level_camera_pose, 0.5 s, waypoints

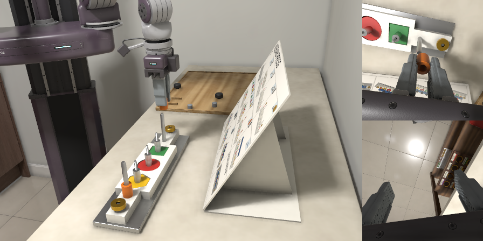R -490 154 744, 0 100 0, 98 0 22, 94. L -64 311 803, 0 100 1, 26 -1 97, 21. Base. Camera 465, -2 42 91, 100 6 0
R377539436500600500598500522094 L484578451500600501526499597021 B500500500

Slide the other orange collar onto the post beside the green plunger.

L483578449500600500526500597000
